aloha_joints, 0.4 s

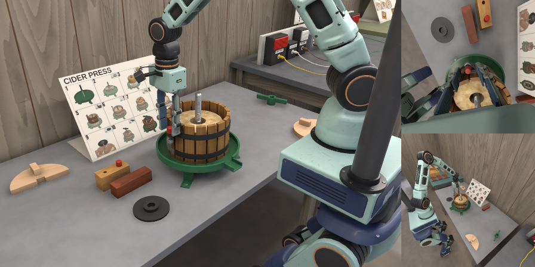R joints -41 30 -21 107 15 46 -78, 459 198 186, -1 1 -100, 100 1 -1, 44. Torso joints 355. Base. Camera -253 772 671, 62 -61 -49, -70 -71 1
[-0.724, 0.526, -0.374, 1.859, 0.269, 0.809, -1.370, 0.32, 0.355, 0.000, 0.000, 0.000]

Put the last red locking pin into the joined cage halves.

[-0.729, 0.504, -0.380, 1.852, 0.256, 0.836, -1.360, 0.32, 0.355, 0.000, 0.000, 0.000]
